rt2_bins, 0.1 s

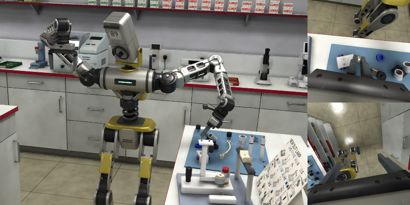R 301 -269 483, 0 0 -100, 0 -100 0, 110. L 124 437 142, -6 -53 -85, -99 14 -2, 12. Base. Camera 2011 453 846, -95 -15 -28, -16 99 4

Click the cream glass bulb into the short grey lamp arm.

0 128 128 128 128 128 128 0 147 131 130 124 129 139 255 128 128 128
